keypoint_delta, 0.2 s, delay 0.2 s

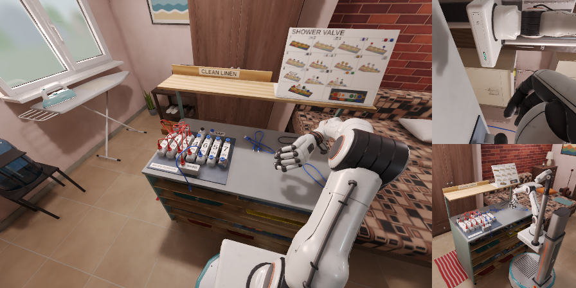R 283 549 460, -77 58 26, -39 -12 -91, 16, tips 24 40 155, 24 94 156, 8 62 105, -14 57 94, -31 56 85. Base. Head 14 43. Camera 1541, 0 69 73, 100 0 0

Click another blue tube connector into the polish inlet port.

R498500500503501505499500497t500500500i500500500m500500500r500500500l500500500 B500488500
